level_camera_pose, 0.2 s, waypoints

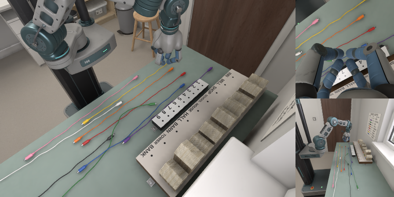R 49 477 556, -4 98 20, 83 14 -55, 14, tips 0 -16 155, 17 0 154, 0 17 154, -17 0 154. Camera 1404, -4 80 60, 100 5 0
R512619389496598520583514445014t500500500i500500500m500500500r500500500

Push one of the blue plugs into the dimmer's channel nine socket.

R514623386499597523573516434000t500509495i483500492m500483492r517500492
